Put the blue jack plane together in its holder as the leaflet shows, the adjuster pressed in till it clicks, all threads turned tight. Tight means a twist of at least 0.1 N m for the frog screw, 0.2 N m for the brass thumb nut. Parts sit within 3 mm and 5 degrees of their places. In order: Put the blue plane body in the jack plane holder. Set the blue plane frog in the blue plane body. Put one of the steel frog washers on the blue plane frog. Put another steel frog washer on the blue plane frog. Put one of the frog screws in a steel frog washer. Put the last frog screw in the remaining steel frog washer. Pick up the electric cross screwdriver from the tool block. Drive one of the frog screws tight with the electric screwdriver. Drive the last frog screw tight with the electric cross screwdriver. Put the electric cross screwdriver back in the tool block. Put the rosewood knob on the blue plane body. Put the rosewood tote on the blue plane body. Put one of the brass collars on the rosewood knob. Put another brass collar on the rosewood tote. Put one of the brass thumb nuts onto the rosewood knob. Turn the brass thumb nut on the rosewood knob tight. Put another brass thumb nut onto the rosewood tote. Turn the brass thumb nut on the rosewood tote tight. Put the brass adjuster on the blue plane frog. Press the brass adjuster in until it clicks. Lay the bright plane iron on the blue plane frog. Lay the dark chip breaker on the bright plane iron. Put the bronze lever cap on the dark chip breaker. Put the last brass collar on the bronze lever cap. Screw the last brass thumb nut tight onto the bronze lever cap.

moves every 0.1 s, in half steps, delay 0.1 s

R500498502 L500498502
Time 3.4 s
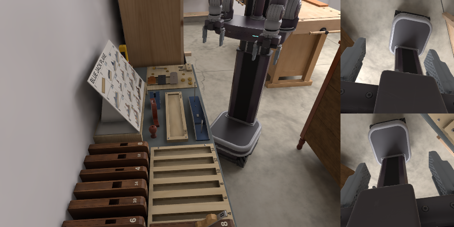C538 R555621562500600500418500557094e569508602 L612627510500600499418500557094e635513544

R500494502 L500494502
R502482502e500484500 L502482502e500484500
R502468502e500466498 L502466504e500466498
R502456504e500458500 L500456504e500458500
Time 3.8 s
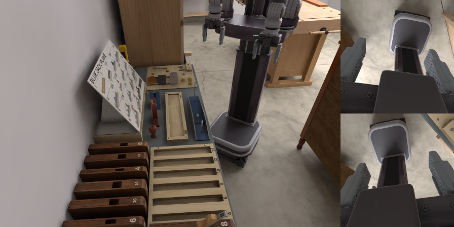C538 R555617562500600500418500557094e569504602 L612623510500600499418500557094e635509544

R500446504e503454510 L500446502e505454508
R500450502e503458506 L502450502e504458504
R502458502e500460500 L502460502e500460500
R502462502e500460498 L500462502e498462498
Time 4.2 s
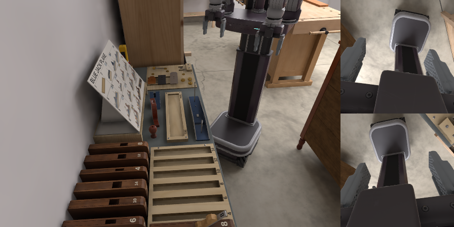C538 R555608562500600500418500557094e569497603 L612613511500600499418500557094e635501545

R500462502e500462498 L500460502e500460500
R500460502e500460500 L500460502e500460500
R500460502e500460500 L500460502e500460498
R500466502e497464494 L502466502e497464494
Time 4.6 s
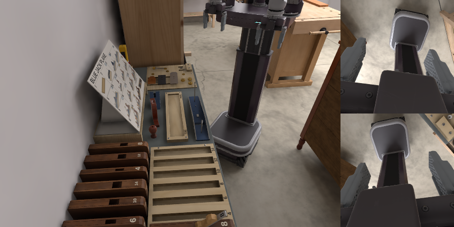C538 R555598562500600500418500557094e569486603 L612604510500600499418500557094e635490545

R502482502e497474490 L502482504e495476492
R502494502
hold
hold
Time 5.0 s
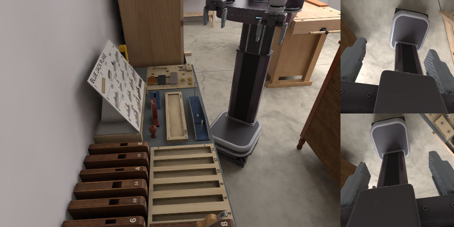C538 R555596562500600500418500557094e568482602 L612602511500600499418500557094e634487543

hold
hold
B501502498
B505506492
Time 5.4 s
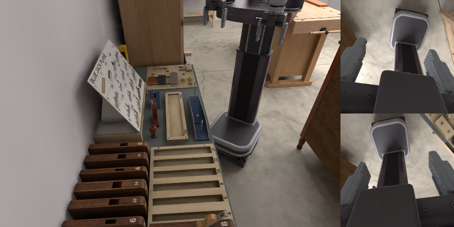C538 R555596562500600500418500557094e569482602 L612602511500600499418500557094e635487544

B511512483
B516519475
B521525467
B526530460
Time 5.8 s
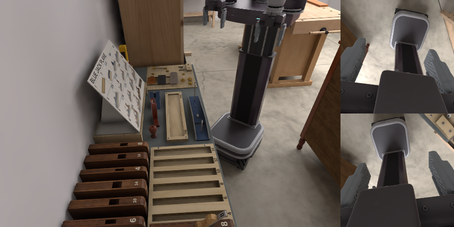C538 R554596558500600499423500563094e570482596 L607601502500600499423500563094e632487533

B531535453
B534539448
B538543442
B541545438
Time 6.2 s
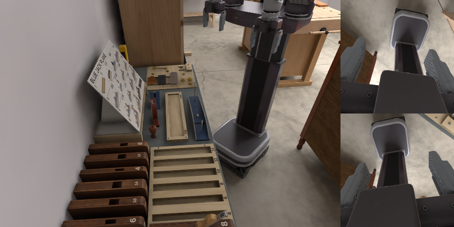C538 R551596549500600500432500573094e572482586 L597602487499600499432500573094e626487517

B544548433
B545549432
B547551430
B546550431
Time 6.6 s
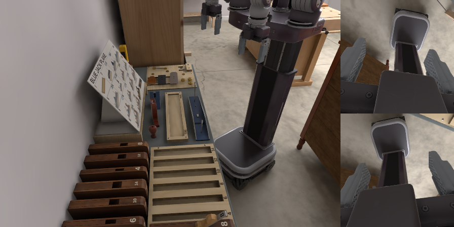C538 R545596537500600500449500586094e573482570 L576602466499600500449500586094e612487491

L498498502 B546550431
B545549432
B543548435
B540545439
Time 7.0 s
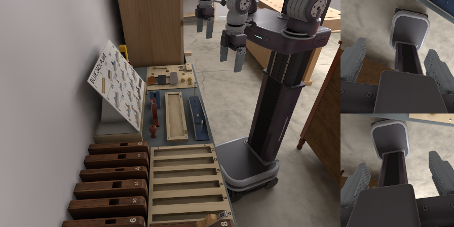C538 R535596526500600500468500595094e570482552 L551602450499600500468500595094e591487466

B538542443
B534538448
B529532455
B524528462
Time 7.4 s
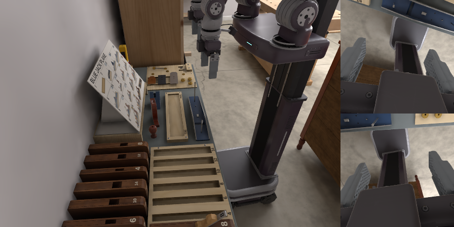C538 R526596519500600500485500599094e565482538 L529602441499600500485500599094e570487450

B519523470
B515518476
B510511485
B505505493
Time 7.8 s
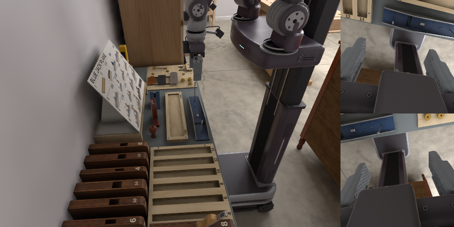C538 R521596516500600500493500600094e562482531 L517602439499600500494500600094e558487443

hold
hold
hold
hold
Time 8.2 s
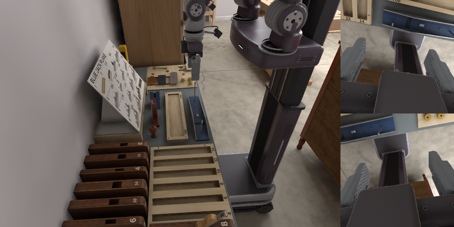C538 R521596517500600500494500600094e561482530 L516601439499600500494500600094e556487442

hold
hold
hold
hold
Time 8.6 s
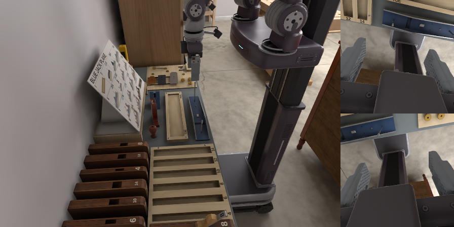C538 R521596516500600500494500600094e560482530 L516602439499600500494500600094e556487442

R505512487500496500484 L508498483500492500500
R507526469500490500500 L512498463500484500500
R505534455500476500500 L516498442500478500500
R507538449500460500500 L523500427500472500500
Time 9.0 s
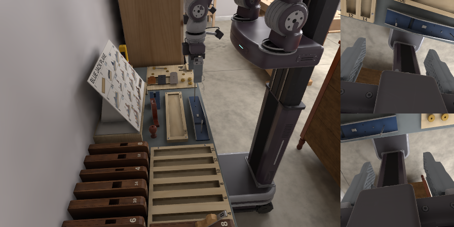C538 R522601510500600500484500599078e556485526 L518601432499600500483500599094e557487438

R507540449498450500500 L532500420500468500500
R507542449498442500500 L540498417498466500500
R509542449498440500500 L546496421498466500500
R509542449498440500500 L551498426498466500500
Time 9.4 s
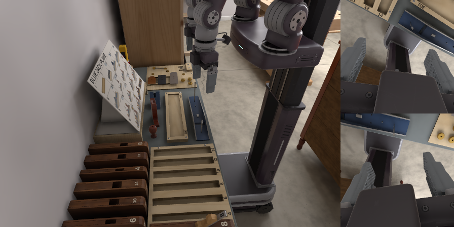C538 R522609500500600501450500587078e551490519 L524602416499600501462499593094e560487432

R509544447498438500500 L555498428498464498500
R506542445498438502500 L559498432498464498500
R507542447498438500500 L564498437498466498500
R509544449498438500500 L568498441498466498500
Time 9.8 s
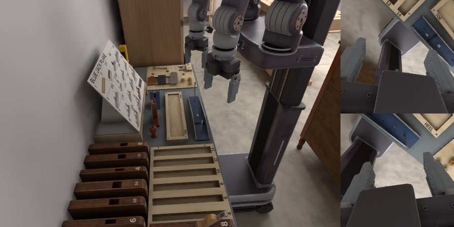C538 R524621486500600501413500550078e546500506 L538602398499600501436499577094e567486422

R507544449498440500500 L571498446498464498500
R507542451498442500500 L573498452498464498500
R507540451498448500500 L578498458498464498500
R507538453498458500500 L581498464500464498500
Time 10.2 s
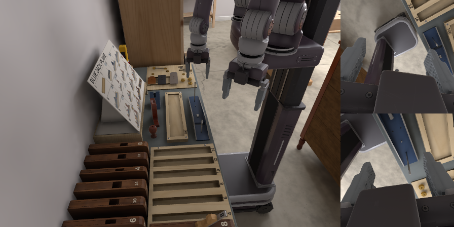C538 R525630475500600501400500509078e544509496 L554602387498600500418499557094e575486417

R506532459498474500500 L581498469500466498500
R505524469498488500500 L580496476498466498500
R503514486498494502500 L577496484498468498500
R502502498 L569498489500472498500
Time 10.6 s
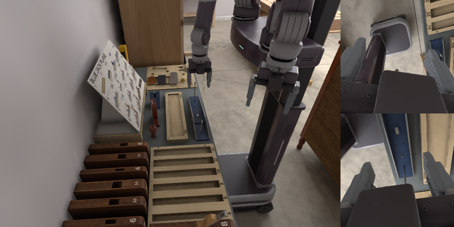C538 R526636468500600501400500496078e544515491 L569602381498600500407498536094e581485415

R502498502498500500500 L554498494500478498500
L536498498500486496500
L520498500500492496500
hold
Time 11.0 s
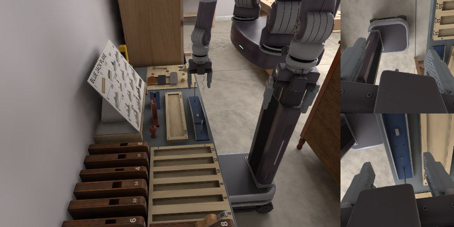C538 R526636468500600500400500496078e544515490 L580602379499600500402499522094e587485414

hold
hold
hold
hold
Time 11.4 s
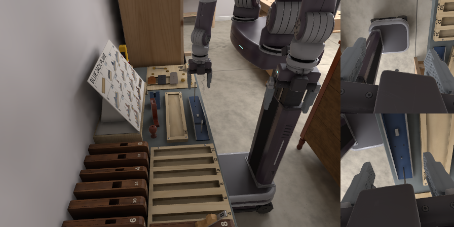C538 R526636468500600500400500496078e544515490 L580602379500600500402500522094e587485414

R500498504
R502498504 L502496504
R502498504
hold
hold
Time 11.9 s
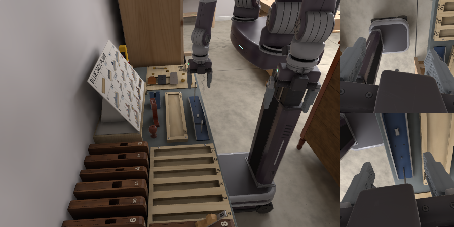C538 R526636468500600500400500496078e544515490 L580601379500600500402500522094e587485415

hold
R500516502
R500538502
R500558500
R500572500
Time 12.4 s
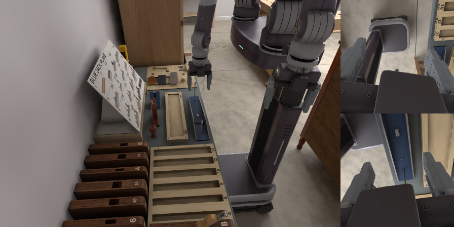C538 R526642468500600500400500496078e542521488 L580601379500600500402500522094e587485415

R500582500
R500590500
R500588502
R500580502
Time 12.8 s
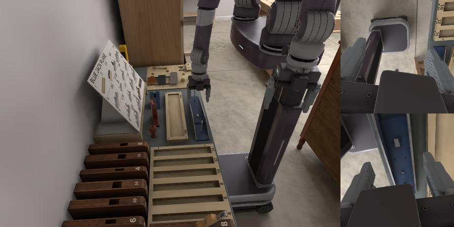C538 R526659468500600501400500496078e539535484 L580601379500600500402500522094e587485415

R500564502
R502550502
R502536502
R502526502
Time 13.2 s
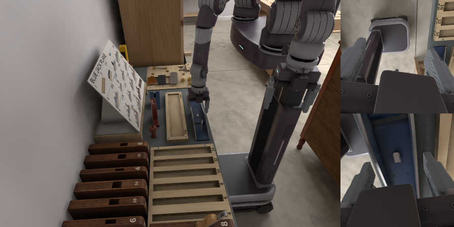C538 R526674468500600500400500496078e537549482 L580601379500600500402500522094e587485415

R500514500
hold
hold
hold
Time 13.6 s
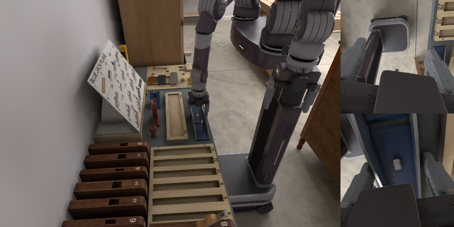C538 R526678467500600500400500496078e537553482 L580601379500600500402500522094e587485415

R500498502500500500460
R500498502500500500460
R500498502500500500460
R500498502500500500490
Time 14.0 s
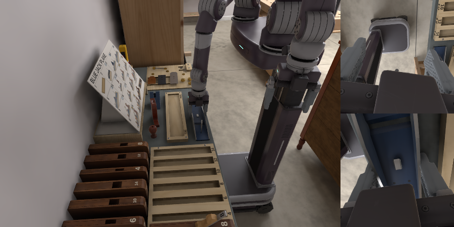C538 R526678468500600500400500496064e537553482 L580601379500600500402500522094e587485415

R500498502500500500490
R500498502500500500490
hold
hold
hold
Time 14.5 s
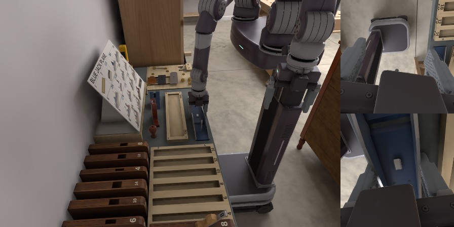C538 R526678468500600500400500496064e537553482 L580601379500600500402500522094e587485415

hold
R502480502
R498462502
R486448499
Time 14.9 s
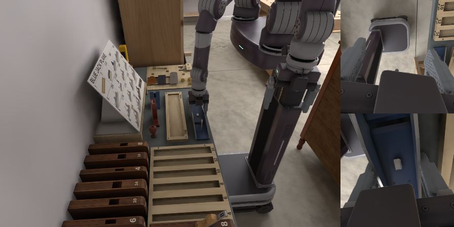C538 R526675468500600500400500496064e537550483 L579601379500600500402500522094e587485415

R474442503
R454446505
R438454506
R432470507
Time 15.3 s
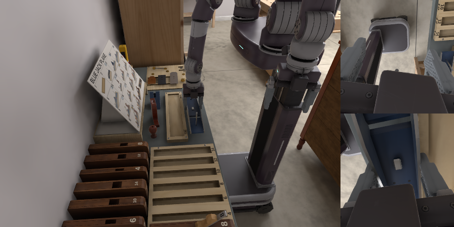C538 R518666468500600501400500495064e535543485 L580601379500600500402500522094e587485415

R434486507
R439506508
R444516506
R454514505
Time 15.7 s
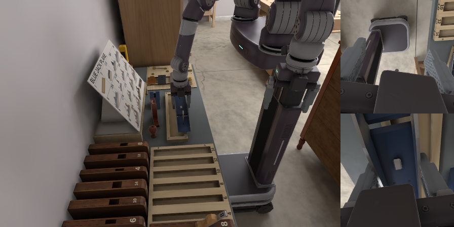C538 R502667470501600501400501495064e527548491 L579601379500600500402500522094e587485415

R466506503
R482498502
R496494502
hold
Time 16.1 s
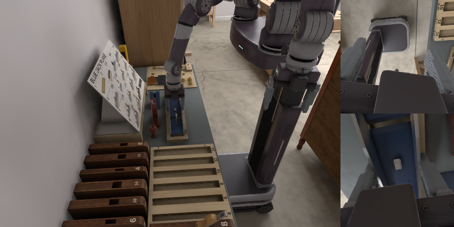C538 R497669470500600500400500496064e525551493 L580601379500600500402500522094e587485415

hold
hold
R502496502500500496500
R502500500499500490500
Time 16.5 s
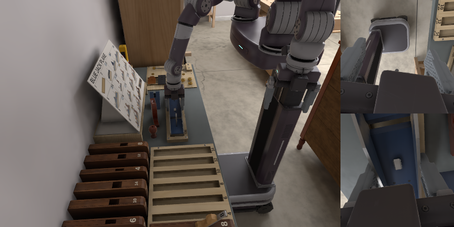C538 R498670470502600500400502496064e525552493 L580601379500600500402500522094e587485415

R502502500499500490500
R500502500499500494500
R502502502
R500498504
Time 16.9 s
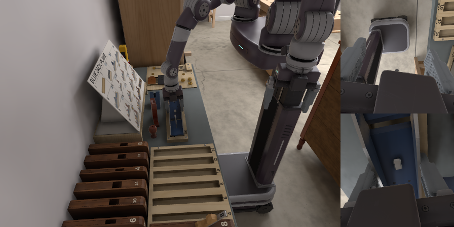C538 R497672470507600500400507496064e524556494 L579601379500600500402500522094e587485415

R503496508
R501492510
R501490510
R501490510
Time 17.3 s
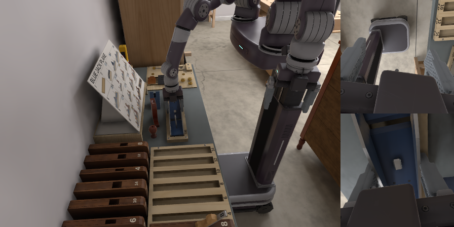C538 R497673471507600500400507496064e524556494 L580601379500600500402500522094e587485415

R503492512
R502492502
hold
hold
